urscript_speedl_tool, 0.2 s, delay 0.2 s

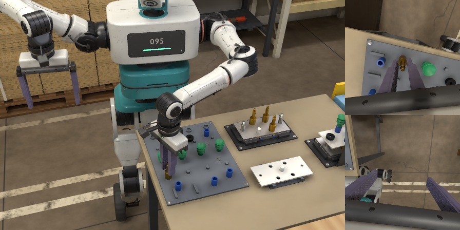R -353 736 950, 0 100 0, -99 0 -17, 128. L -2 948 874, 0 100 0, -63 0 78, 23. Base. Camera 991, 1 64 77, 100 -1 0

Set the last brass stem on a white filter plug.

speedl(in_tool([0.000, 0.000, 0.000, 0.00, 0.00, 0.00]), a=5) # right
rq_move(0) # right
speedl(in_tool([0.000, 0.000, 0.000, 0.00, 0.00, 0.00]), a=5) # left
rq_move(255) # left
set_base([0.000, 0.000, 0.00])
